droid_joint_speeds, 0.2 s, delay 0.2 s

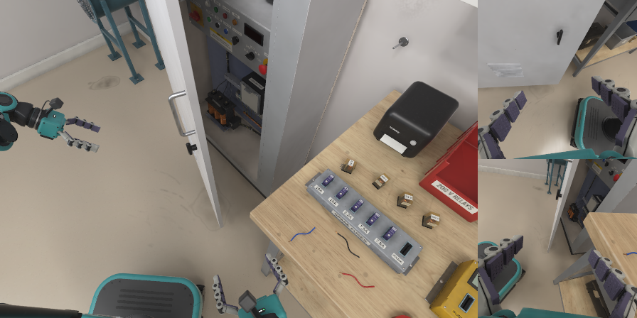R joints 90 10 149 54 110 74, 227 -421 891, 76 34 -55, 43 -90 4, 116. L joints 9 40 135 49 92 116, 606 79 832, 9 -75 -66, -84 -41 36, 116. Torso joints 17. Camera 112 -430 1577, 51 5 -86, 7 -100 -1

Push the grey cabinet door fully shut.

[-0.28, -0.40, -0.08, -0.15, -0.37, -0.13, 0.35, 0.00, 0.01, 0.00, 0.00, 0.00, 0.00, 0.00, 0.000]
